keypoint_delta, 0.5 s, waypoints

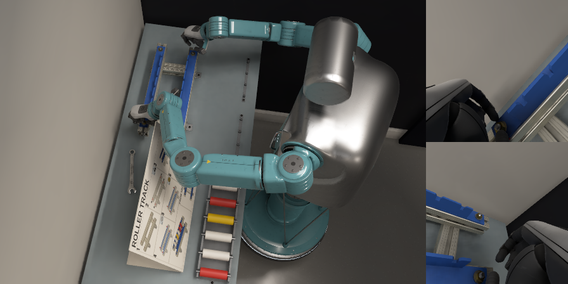R -15 1467 1079, 0 100 0, -76 0 65, 8, tips 17 30 106, 18 64 108, 7 43 74. L -192 1506 764, -2 100 -6, 98 1 -20, 9, tips 18 -29 107, 18 -62 108, 7 -44 64. Base. Camera 2365, 4 91 42, 100 -4 0

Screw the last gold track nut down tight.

R500500500497500503503500497t498500500i500499500m500500500 L500500493504500530506500499t500499499i500500500m499500509 B500500500
